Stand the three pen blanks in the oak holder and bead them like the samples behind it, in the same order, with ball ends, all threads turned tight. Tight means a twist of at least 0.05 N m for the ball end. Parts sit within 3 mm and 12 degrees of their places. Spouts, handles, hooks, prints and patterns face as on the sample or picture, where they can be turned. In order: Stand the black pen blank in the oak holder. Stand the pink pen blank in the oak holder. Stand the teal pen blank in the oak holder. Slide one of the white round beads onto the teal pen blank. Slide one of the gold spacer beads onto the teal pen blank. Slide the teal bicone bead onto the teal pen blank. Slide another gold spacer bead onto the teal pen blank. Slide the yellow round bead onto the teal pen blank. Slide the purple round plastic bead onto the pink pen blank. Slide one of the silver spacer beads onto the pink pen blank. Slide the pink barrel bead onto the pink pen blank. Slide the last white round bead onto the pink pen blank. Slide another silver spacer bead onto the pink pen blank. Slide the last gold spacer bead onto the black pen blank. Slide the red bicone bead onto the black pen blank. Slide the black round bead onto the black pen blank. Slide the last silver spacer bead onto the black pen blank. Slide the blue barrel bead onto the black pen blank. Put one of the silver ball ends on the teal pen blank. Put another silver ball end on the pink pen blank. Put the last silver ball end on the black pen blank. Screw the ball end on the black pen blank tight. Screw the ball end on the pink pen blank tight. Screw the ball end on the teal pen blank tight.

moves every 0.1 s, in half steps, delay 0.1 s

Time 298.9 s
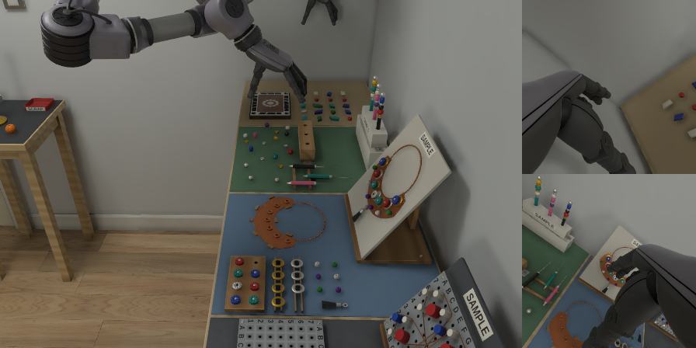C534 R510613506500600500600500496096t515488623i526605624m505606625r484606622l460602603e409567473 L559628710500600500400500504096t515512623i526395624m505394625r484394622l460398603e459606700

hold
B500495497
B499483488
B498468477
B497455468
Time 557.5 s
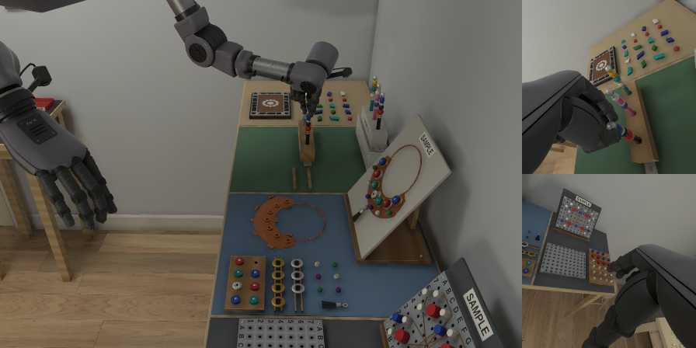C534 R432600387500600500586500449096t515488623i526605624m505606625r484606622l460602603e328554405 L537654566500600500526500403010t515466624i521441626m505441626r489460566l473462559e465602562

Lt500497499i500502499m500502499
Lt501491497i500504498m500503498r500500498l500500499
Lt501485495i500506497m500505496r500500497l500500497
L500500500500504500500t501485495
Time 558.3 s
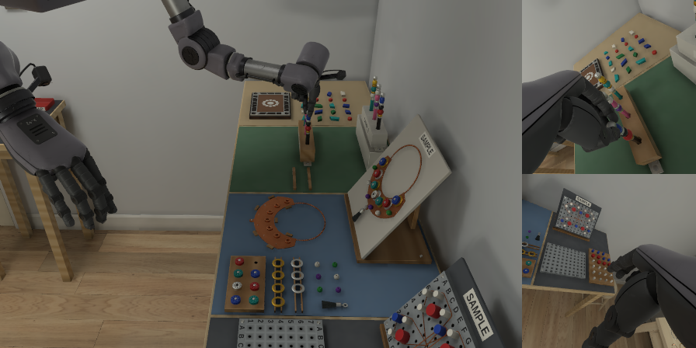C534 R432600387500600500586500449096t515488623i526605624m505606625r484606622l460602603e328554405 L537654566500600500497500400005t515464624i521443625m505444625r489460561l473462556e460604564

L497502500498602499500l500499498
L497500500500602500500
L497500500500602500500r500499498l500499498
L499500502498602499500
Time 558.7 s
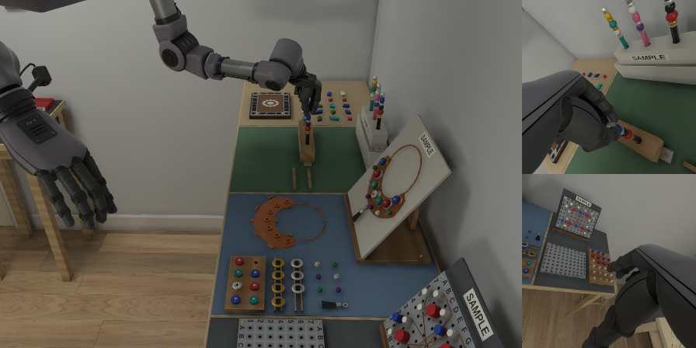C534 R432600387500600500586500449096t515488623i526605624m505606625r484606622l460602603e328554405 L537654566499600500429499429005t515464624i521443625m505444625r489460558l473462553e444609575

L499500502497602497500
L499500502498602499500r500499499l500499499
L499500502498602499500
L499500502497602500500
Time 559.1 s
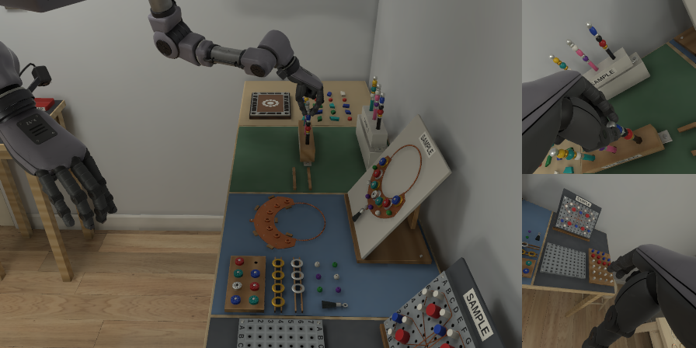C534 R432600387500600501586500449096t515488623i526605624m505606625r484606622l460602603e328554405 L537654566499600501401500489005t515464624i521443625m505444625r488459557l473461552e437607595

L499500502497600500500r500499499l500499499
L500500503497600500500
L500500503497600503500
L502500504497600503500
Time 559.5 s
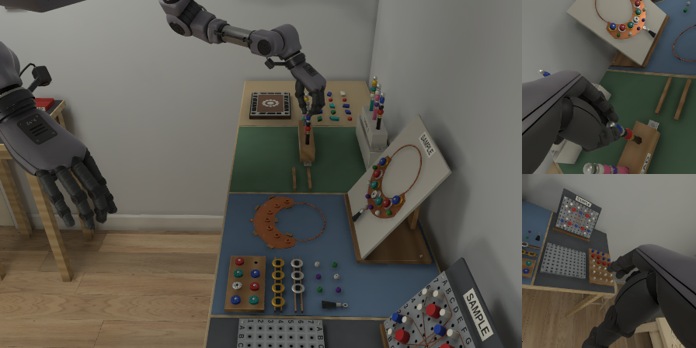C534 R432600387500600501586500449096t515488623i526605624m505606625r484606622l460602603e328554405 L536654566500600501427500568005t515464624i521443625m505444625r488457556l472460551e444597615

L502500504497602500500
L500500503497602500500
L502500501497602503500
L503498500500604503500
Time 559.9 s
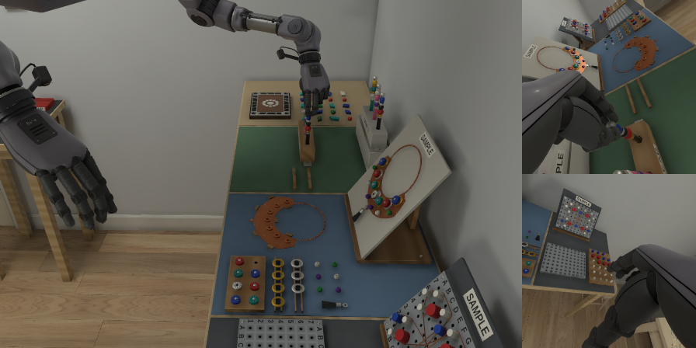C534 R432600387500600500586500449096t515488623i526605624m505606625r484606622l460602603e328554405 L536654567501600500493500600005t515464624i521443625m505444625r488457556l472460551e460590616

L503498500500604503500
L500500500500600503500
L498498499500588503500
L500498497500572503500
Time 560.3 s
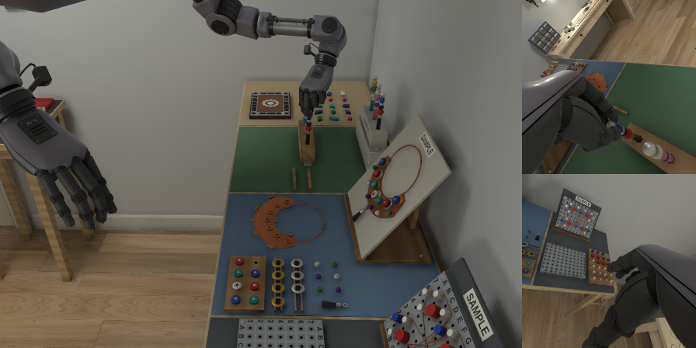C534 R432600387500600500586500449096t515488623i526605624m505606625r484606622l460602603e328554405 L537654567501600499564500577005t516464624i521443625m505444625r488457556l472460551e476591597

L501498498502544504500
L500498500503516503500
hold
hold
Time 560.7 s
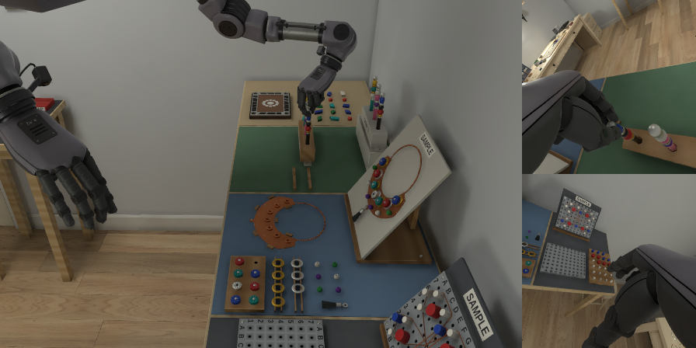C534 R432600387500600500586500449096t515488623i526605624m505606625r484606622l460602603e328554405 L537654567500600499582500558005t517464624i521443625m505444625r488457556l472460551e482589585

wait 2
Lt499493498i500504499m500503499
L500500500500498500500t500501500i500501500m500501500
Li500499500m500499500
L500500500500498500500
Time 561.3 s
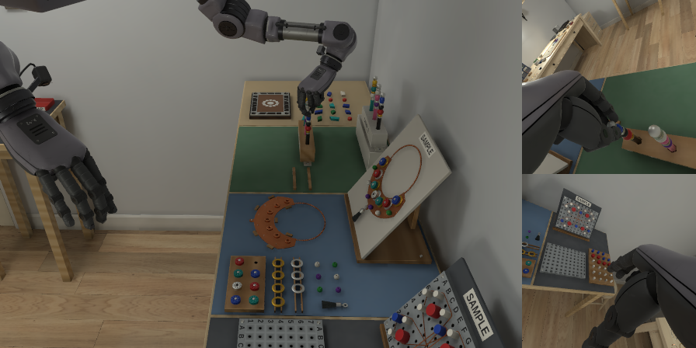C534 R432600387500600500586500449096t515488623i526605624m505606625r484606622l460602603e328554405 L537654567500600500581500558006t517464624i521442626m505444626r488457556l472460551e482590585

L500500500500496500500t499500500i500499500m500499500
L500500500500492500500t500501500m500499500
L500500500500472500500t500505500i500495500m500494500r500500501
L499500502500446500500t499507500i501493499m500491499r500502505l500501504
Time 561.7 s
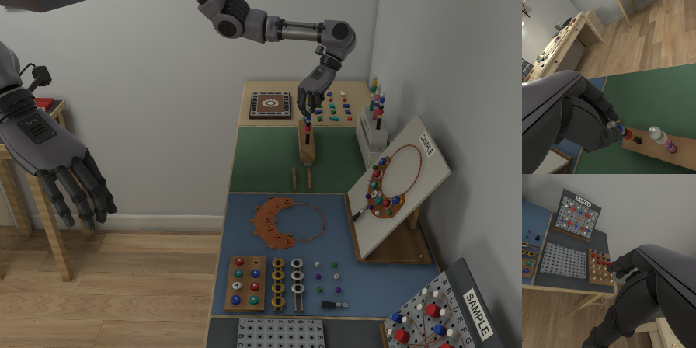C534 R432600387500600500586500449096t515488623i526605624m505606625r484606622l460602603e328554405 L537654567500600500579500561009t516466624i522441626m505442626r488457556l472460551e481590586

L497502503500420500500t499505500m500493500r500501505
L497502500500402500500t499502500i500497500m500497500r500501505l500501504
L497500500498394499500r500501505l500501504
L498500499498394499500i500501500m500501500r500501505l500501504
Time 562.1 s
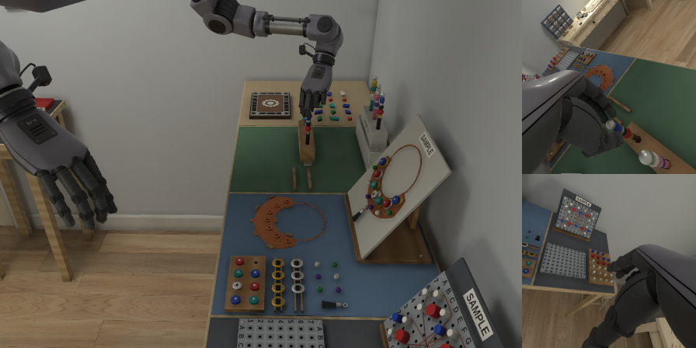C534 R432600387500600501586500449096t515488623i526605624m505606625r484606622l460602603e328554405 L537654567500600501535499594023t516472624i522434625m505434625r488459561l473461555e471591603

L497500497497394500500l500501504
L498500496497396497500l500501502
L497500497498394499500r500500501
L498500496498394499500
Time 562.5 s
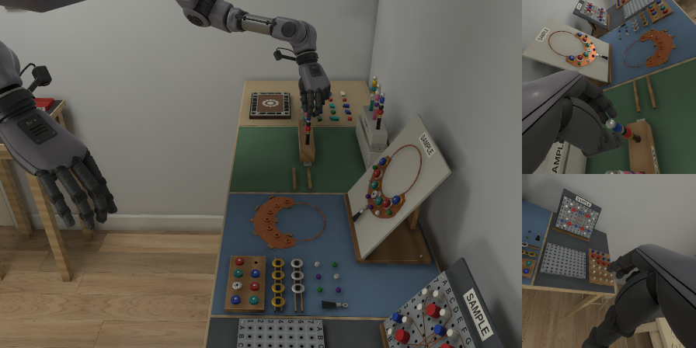C534 R432600387500600501586500449096t515488623i526605624m505606625r484606622l460602603e328554405 L537654567499600501458499591022t515472624i522435625m505435625r489460565l473462559e455591618

L500500494500394497500
L501500496500394497500
L503500497501394498500
L501500498501394498500
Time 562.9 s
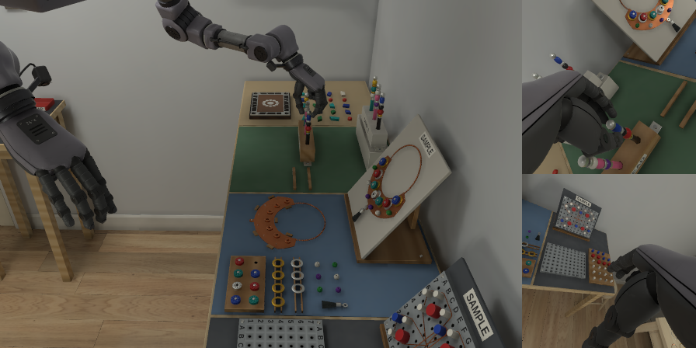C534 R432600387500600500586500449096t515488623i526605624m505606625r484606622l460602603e328554405 L536654566499600499406499534022t515472624i522435625m505435625r489460566l473462559e440601609

L500500497501394498500
L501500498503396500500
L503500497503404500500
L503500497503426500500
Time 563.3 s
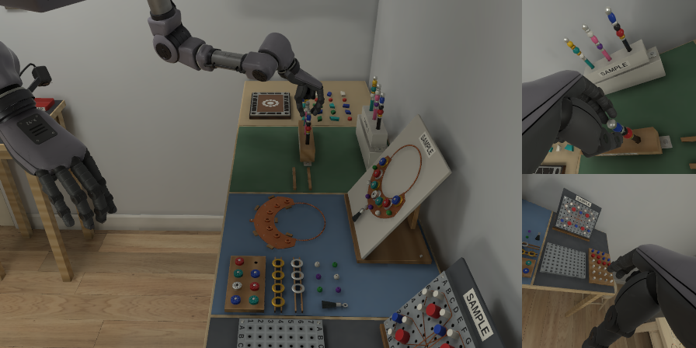C534 R432600387500600500586500449096t515488623i526605624m505606625r484606622l460602603e328554405 L537654566499600498410499457022t515472624i522435625m505435625r489460566l473462559e438609587

L500500500503456500500
hold
L498500499502498501500
hold
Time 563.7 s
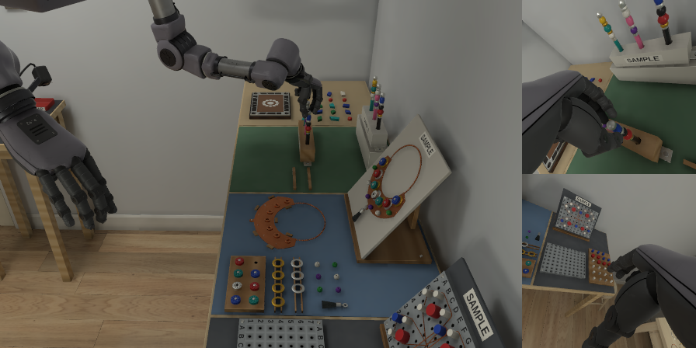C534 R432600387500600500586500449096t515488623i526605624m505606625r484606622l460602603e328554405 L537654566500600499431500428022t515472624i522435625m505435625r489460566l473462559e442610577

L500500500t500498500i500501500m500502500
Lt500495500i500504500m500505500
Lm500505500
Lt499495500i500504500m500505500
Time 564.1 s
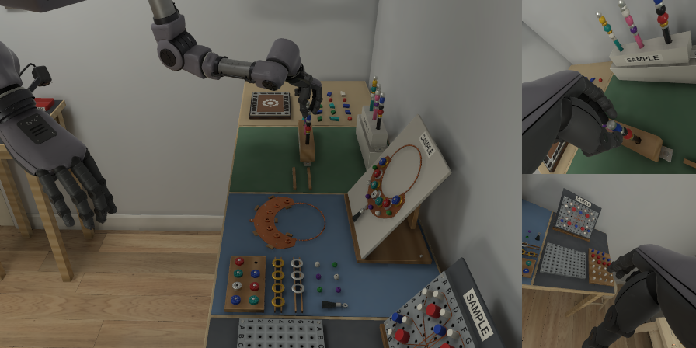C534 R432600387500600500586500449096t515488623i526605624m505606625r484606622l460602603e328554405 L537654566500600500431500428018t516470624i522436625m505437625r489460566l473462559e442610577

Lt499495500i500504500m500505500
Li500504500m500505500
Li500505500m500505500
Lt501496499i500501500m500502499
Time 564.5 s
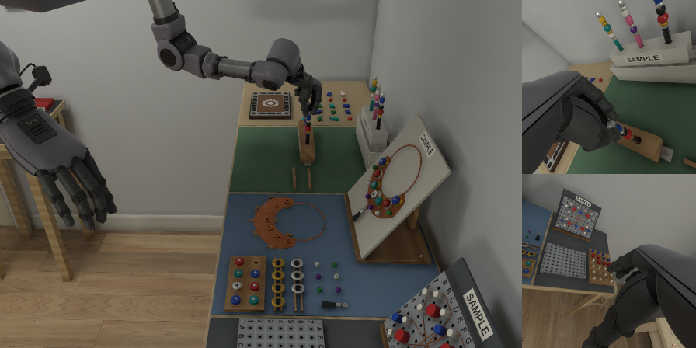C534 R432600387500600500586500449096t515488623i526605624m505606625r484606622l460602603e328554405 L537654566500600500431500428009t515465625i522440625m505442626r489460566l473462559e442610577

Lt502487496i500504498m500504497r500500498l500500498
Lt502480493i499507497m500507496r500500497
L500500500500504500500t502479492i499509496m500509495l500500497
L500500500500530500500i499511496m500510495r500500497
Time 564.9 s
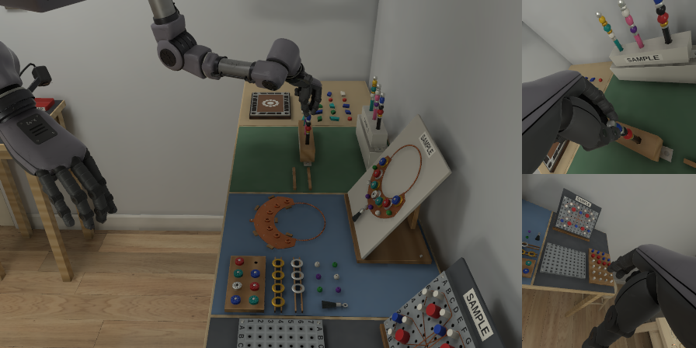C534 R432600387500600500586500449096t515488623i526605624m505606625r484606622l460602603e328554405 L537654566500600500431500428005t515463624i521441625m505444625r489460564l473462558e442610577

L500500500500560500500r500500497l500500498
L498500499500586500500l500500498
L500498497498598499500m500509496r500500497l500500498
L498498499498596499500
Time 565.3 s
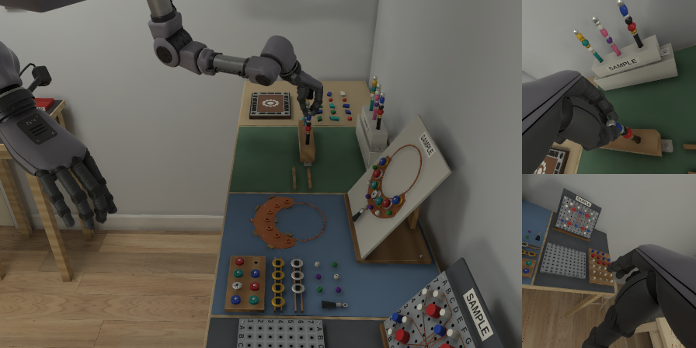C534 R432600387500600500586500449096t515488623i526605624m505606625r484606622l460602603e328554405 L537654566499600500408499460004t515462624i521442625m505445625r489460561l473462555e438609586

L497498500498584499500r500499497l500499498
L500498500497562500500
L500498500497546500500
L500498500498538499500t500482493m500508496r500499498l500499498
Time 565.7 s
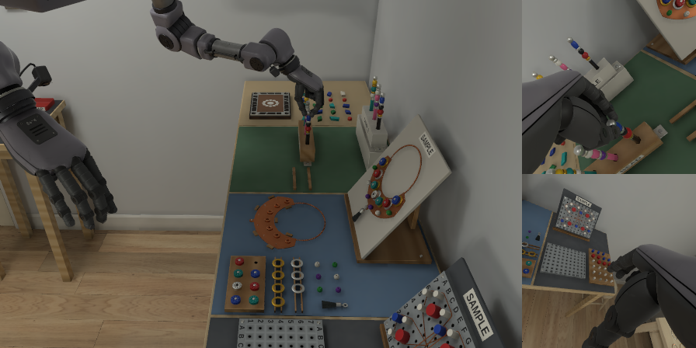C534 R432600387500600501586500449096t515488623i526605624m505606625r484606622l460602603e328554405 L536654566500600501401500516004t516462624i521441625m505445625r488459558l473462553e438604604

L500498500500536500500
L500498500499534502500
L500498500497534500500
L499498502500536500500
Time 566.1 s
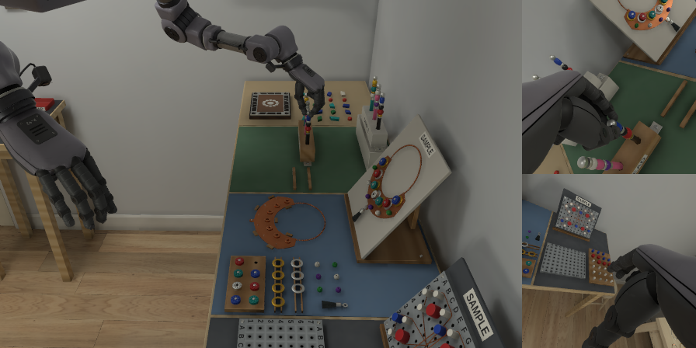C534 R432600387500600500586500449096t515488623i526605624m505606625r484606622l460602603e328554405 L536654566500600500411500547004t516462624i521441625m505446624r488458556l472461551e441599612

L500498500500536500500i499512496m500506498r500499500l500499500
L500498500499536502500
L500498500499536502500
L500498500500534500500
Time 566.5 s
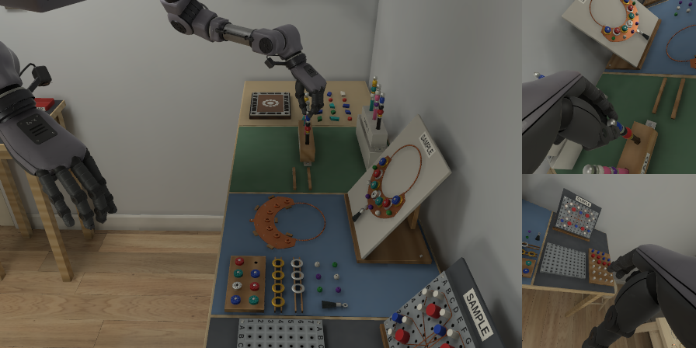C534 R432600387500600500586500449096t515488623i526605624m505606625r484606622l460602603e328554405 L536654566500600500425500566003t515462624i522441626m505447624r488457556l472460551e446595617

L500498500500534500500
L500498500500536500500i499514495m500502498
L500498500499536502500
L500500500499536502500
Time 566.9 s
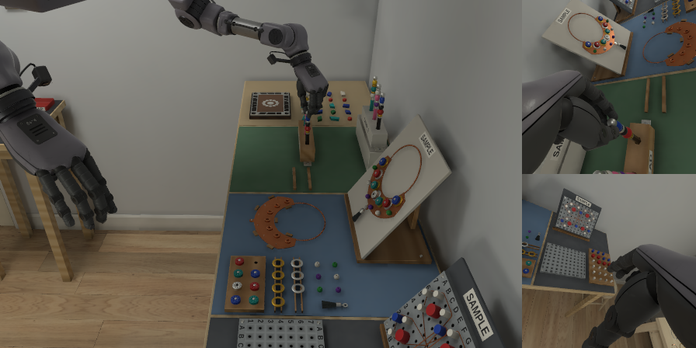C534 R432600387500600500586500449096t515488623i526605624m505606625r484606622l460602603e328554405 L536654566500600500448500585002t514461624i522440626m505449624r488457556l472460551e451592619

L500498500500536500500t502482493i499516494m500501500
L499498502500536500500
L499498502500536500500
L500498500500536500500
